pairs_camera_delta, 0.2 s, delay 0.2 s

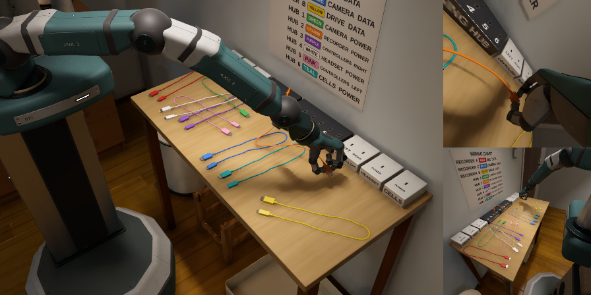R 284 68 1151, 15 90 41, 95 -24 18, 5, tips 18 33 106, 18 61 108, 6 45 63. Base. Camera 897, -5 -73 -68

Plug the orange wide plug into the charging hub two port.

position x=-28 y=-26 z=+22 rotation rx=+11.7 ry=+3.9 rz=+12.7 grip=-5 thumb thumb_x=+0 thumb_y=+2 thumb_z=-1 index index_x=+0 index_y=-5 index_z=-3 middle middle_x=+0 middle_y=+0 middle_z=+0 | base forward=+0 left=+0 turn_left=+0.0
